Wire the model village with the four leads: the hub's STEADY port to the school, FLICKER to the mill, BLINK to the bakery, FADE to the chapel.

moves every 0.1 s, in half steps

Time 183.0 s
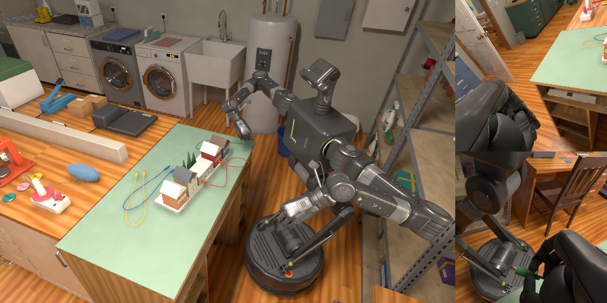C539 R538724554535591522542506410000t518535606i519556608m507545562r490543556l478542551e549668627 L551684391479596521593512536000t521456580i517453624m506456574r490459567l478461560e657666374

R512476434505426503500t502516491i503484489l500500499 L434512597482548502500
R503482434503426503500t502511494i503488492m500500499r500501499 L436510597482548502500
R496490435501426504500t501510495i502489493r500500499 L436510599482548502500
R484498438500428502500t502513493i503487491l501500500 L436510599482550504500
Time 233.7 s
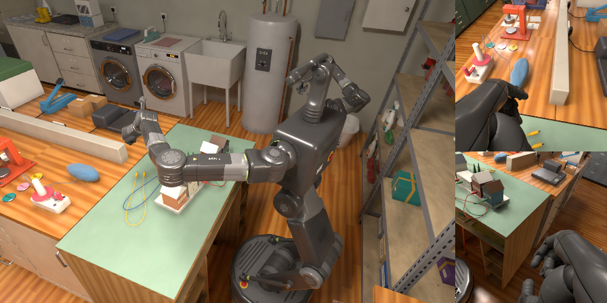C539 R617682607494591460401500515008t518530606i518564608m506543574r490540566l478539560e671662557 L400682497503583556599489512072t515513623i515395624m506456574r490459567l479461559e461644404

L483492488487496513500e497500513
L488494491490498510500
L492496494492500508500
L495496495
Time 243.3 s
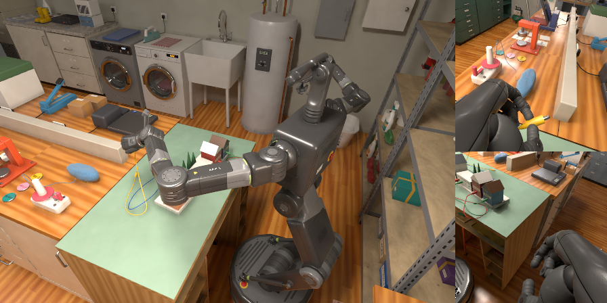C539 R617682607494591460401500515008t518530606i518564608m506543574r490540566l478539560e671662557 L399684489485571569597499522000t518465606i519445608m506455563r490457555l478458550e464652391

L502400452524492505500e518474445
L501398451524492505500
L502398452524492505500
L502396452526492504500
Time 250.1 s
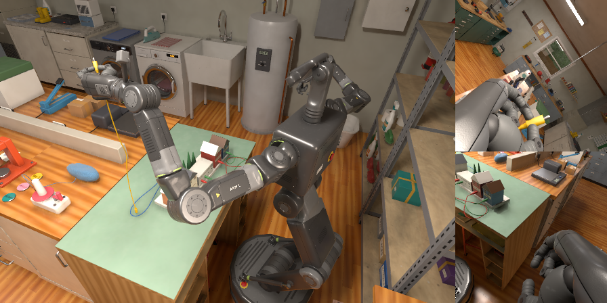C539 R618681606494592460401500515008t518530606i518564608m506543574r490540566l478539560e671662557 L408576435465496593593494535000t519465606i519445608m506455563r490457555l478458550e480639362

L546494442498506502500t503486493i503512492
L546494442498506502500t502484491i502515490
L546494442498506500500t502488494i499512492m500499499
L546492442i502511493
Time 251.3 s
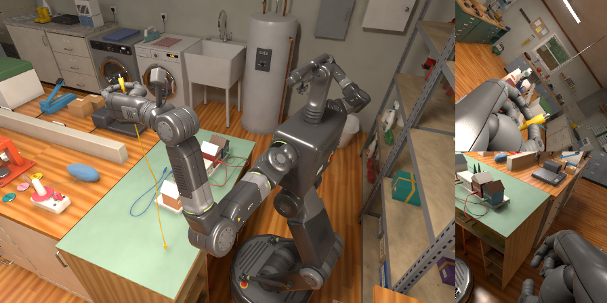C539 R618681606494592460401500515008t518530606i518564608m506543574r490540566l478539560e671662557 L440573401469501595595496531000t520465606i519445608m507455563r490457555l478458550e496648347

L540522524468502485500t501488494i503512493
L536536559459502483500t501486492i503514491
L533546583457500483500t501484490i504515489
L534556595466502485500t501482489i504517487
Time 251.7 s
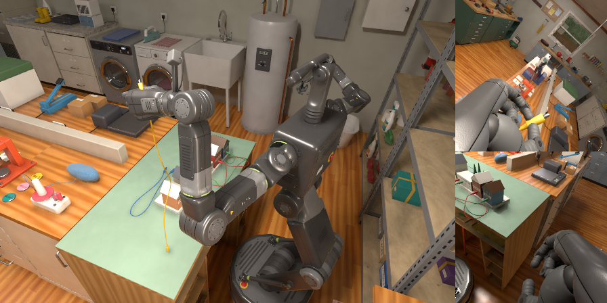C539 R618681606494592460401500515008t518530606i518564608m506543574r490540566l478539560e671662557 L448582413471529591595493532000t520465606i519445608m507455563r490457555l478458550e490643352

L536560594475504489500t502480488i505519486
L533564591476512493500t502479487i505520485
L532566587472522494500
L527572584465532490500
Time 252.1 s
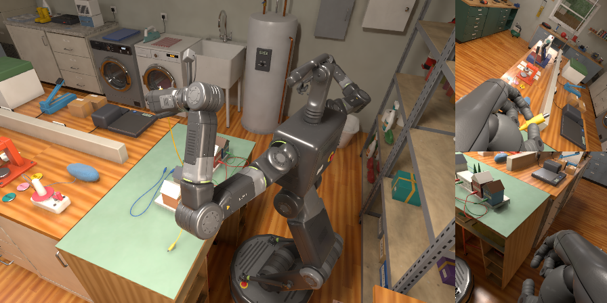C539 R618681606494592460401500515008t518530606i518564608m506543574r490540566l478539560e671662557 L455594429480544588596494526000t520464606i519445608m507455563r490457555l478458550e487641355

L523574581459538489500e481482523
L523576581461534490500
L526578580470528493500
L531584581478518495500t501481488i504519486
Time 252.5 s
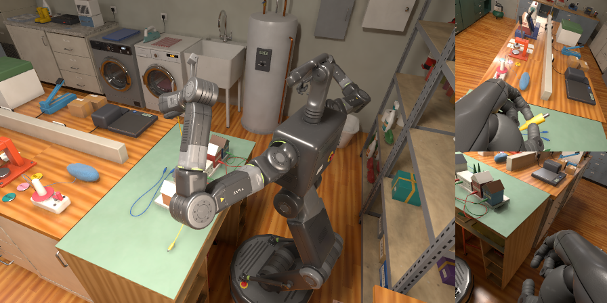C539 R618681606494592460401500515008t518530606i518564608m506543574r490540566l478539560e671662557 L462613447504567574600491503000t520464606i519445608m507455563r490457555l478458550e482638359

L533584581485508497500t501484491i504516489m500499499
L533586583483502498500t500485491i503515489
L534586585475502498500t500487493i503513491
L532586587465502498500t499491495i502510493
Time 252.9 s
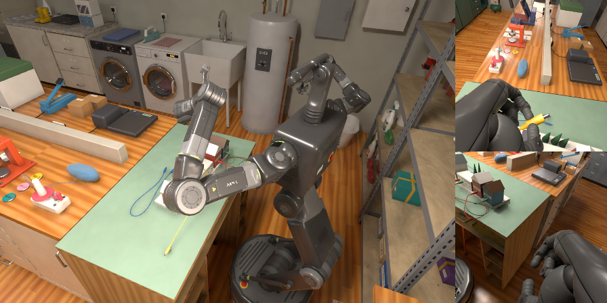C539 R618681606494592460401500515008t518530606i518564608m506543574r490540566l478539560e671662557 L469629461506575566599490502000t519465606i519444608m506454562r490457555l478458550e476636368

L532588587458500497500e442458616
L531590583463500498500e452466613
L529594575471498498500t501489495i503511493m500501501
L529600565483498498500t501490496i502510494
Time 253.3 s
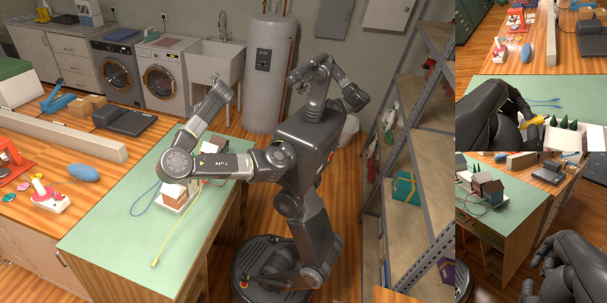C539 R618682607494591460401500515008t518530606i518564608m506543574r490540566l478539560e671662557 L477650479507590543599490505000t519465606i519445608m507455562r490457555l478458550e466630390

L530604559492496500500
L529608557498488500500e482504584
L529608557500478500500t501488494i503512492e489490597
L532606558502466500500t501486492i503514490e500468617
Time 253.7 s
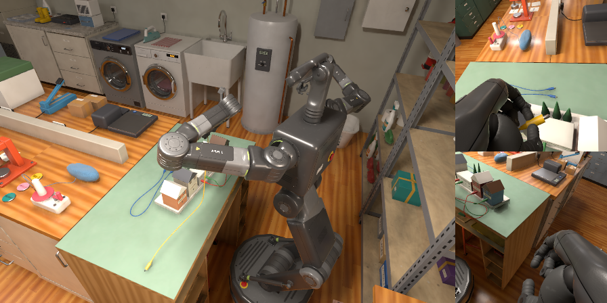C539 R618681606494592460401500515008t518530606i518564608m506543574r490540566l478539560e671662557 L483673491503591542598490516000t519465607i519445608m507455563r490457555l478458550e462631408

L536608558500458500500t502484491i504516489e513456641
L536608551500450500500t502482489i504517487e529458653
L538610541500446500500t502480487i505519485e542474657
L539608526498444502500t502479487i505520484e556492655
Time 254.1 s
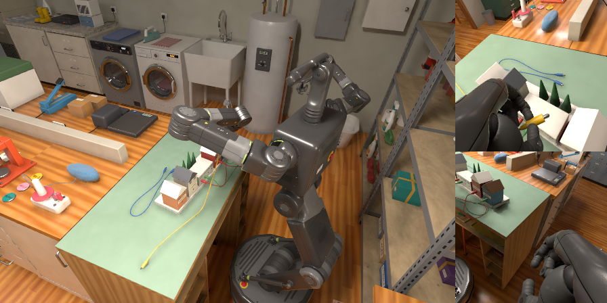C539 R618682607494591460401500515008t518530606i518564608m506543574r490540566l478539560e671662557 L490693500490591540589490544000t519465606i519445608m507455563r490457555l478458550e467624438

L538604512494444510500e558526647
L533604492486446518500e560564636
L527602475477450526500
L518596463471454533500e549612591
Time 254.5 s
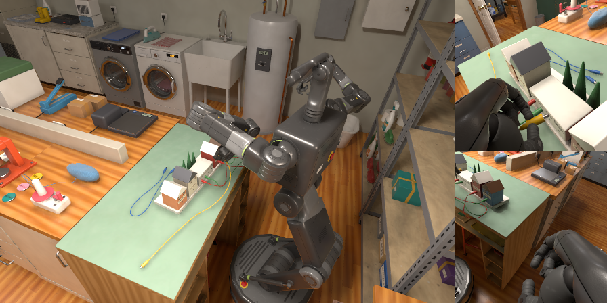C539 R618681607494592460401500515008t518530606i518564608m506543574r490540566l478539560e671662557 L496716498463591520564509577000t519465606i519445608m507455563r490457555l478458550e479634465

L511590457469462534500t501483490i504517487m500499499e546624566
L508584461472470529500t500488494i503513491r499499499l500499499e544606548
L502576471480480521500t500491496i502510493e543574537
L499560486490488510500t500490495i502511492l500500501e529556520
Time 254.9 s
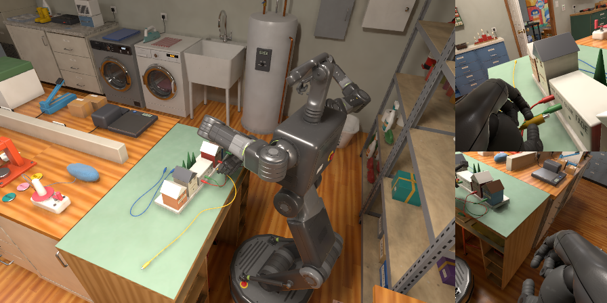C539 R618682607494592460401500515008t518530606i518564608m506543574r490540566l478539560e671662557 L496733491445583496544533584000t519465606i519445608m507454562r489456555l478457550e488655476

L497548495t500491495i502510493r500500501l500501501e513544505
L496532499498498500500e506534499
L496520499t501490495m500500501
hold
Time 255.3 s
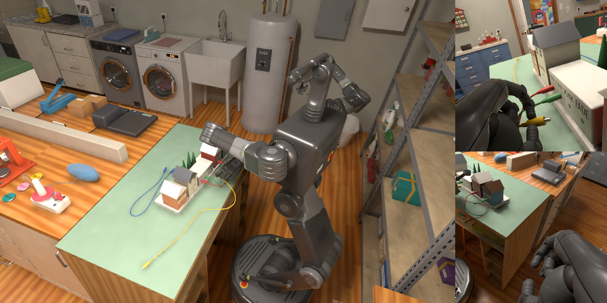C539 R618681606494592460401500515008t518530606i518564608m506543574r490540566l478539560e671662557 L496739491444583494542535584001t517465607i523445608m506454562r490456556l477458551e489662476

L498502498
hold
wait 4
L500496498t503490495l501500500
hold
